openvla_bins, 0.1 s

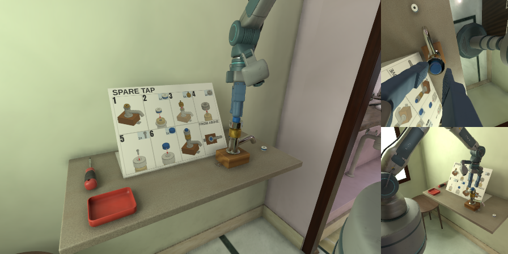R 158 -47 653, -4 98 18, -8 18 -98, 36. Base. Camera 381, 2 -93 -36

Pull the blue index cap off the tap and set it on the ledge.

129 129 130 128 128 128 101 128 128 128
